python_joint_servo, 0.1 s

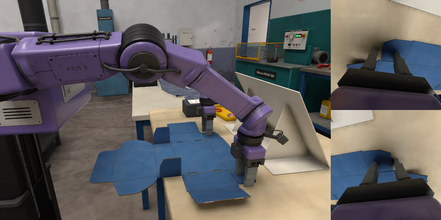R joints 100 3 25 50 -9 -63 -149, 635 -149 14, 0 8 -100, 6 -100 -8, 46. L joints 89 28 65 63 -54 -76 -123, 612 197 14, 1 -7 -100, 7 -100 7, 46. Torso joints 831. Base. Camera 372 -675 413, 6 95 -31, 100 -7 -4
right.servo_j([1.747, 0.059, 0.437, 0.873, -0.154, -1.108, -2.598])
right.gripper.move(0.046)
left.servo_j([1.547, 0.488, 1.138, 1.106, -0.943, -1.327, -2.146])
left.gripper.move(0.046)
torso.move(0.831)
base.move(0.000, 0.000, 0.000)

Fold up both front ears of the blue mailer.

right.servo_j([1.728, 0.080, 0.488, 0.861, -0.206, -1.124, -2.577])
left.servo_j([1.539, 0.485, 1.143, 1.094, -0.937, -1.324, -2.158])
torso.move(0.829)
